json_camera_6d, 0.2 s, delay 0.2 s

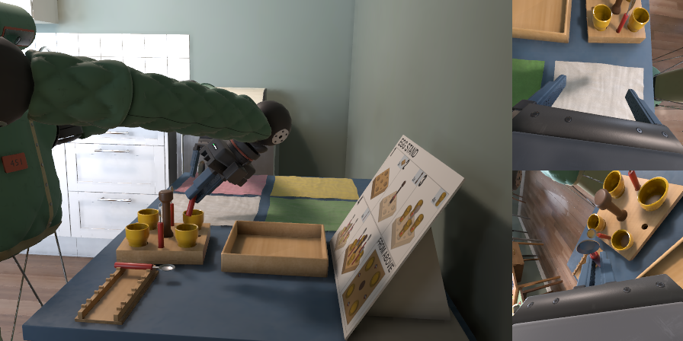R -124 48 990, -72 68 17, 54 39 75, 11. L -115 9 1327, -16 92 -37, -97 -7 24, 109. Base. Camera 419, 2 -98 -22
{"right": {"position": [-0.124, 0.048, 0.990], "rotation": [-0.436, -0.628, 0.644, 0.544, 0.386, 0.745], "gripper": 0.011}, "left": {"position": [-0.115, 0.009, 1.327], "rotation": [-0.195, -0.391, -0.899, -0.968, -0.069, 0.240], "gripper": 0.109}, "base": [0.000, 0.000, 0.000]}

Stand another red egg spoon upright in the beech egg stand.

{"right": {"position": [-0.117, 0.042, 1.014], "rotation": [-0.577, -0.713, 0.398, 0.395, 0.183, 0.900], "gripper": 0.007}, "left": {"position": [-0.115, 0.009, 1.328], "rotation": [-0.195, -0.391, -0.899, -0.968, -0.068, 0.240], "gripper": 0.109}, "base": [0.000, 0.000, 0.000]}
